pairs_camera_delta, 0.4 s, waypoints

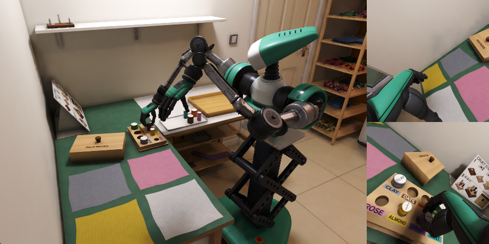R -209 13 1554, 0 89 46, -93 16 -32, 18, tips 15 29 124, 24 61 125, 6 64 125, -10 43 56, -22 41 51. L -35 -36 1005, 0 89 46, 86 -24 45, 96, tips 15 12 123, 21 -106 124, 4 -106 125, -13 -107 122, -28 -104 102. Base. Camera 815, 0 -88 -47

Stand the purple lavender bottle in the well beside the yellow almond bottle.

R: position x=+0 y=+6 z=+3 rotation rx=+0.0 ry=+0.0 rz=+0.1 grip=-15 thumb thumb_x=+0 thumb_y=+14 thumb_z=-4 index index_x=-1 index_y=-5 index_z=-2 middle middle_x=+0 middle_y=-8 middle_z=-3 ring ring_x=+0 ring_y=-1 ring_z=+1 little little_x=+1 little_y=-1 little_z=+1 | L: position x=+0 y=+0 z=+0 | base forward=+0 left=+0 turn_left=+0.0
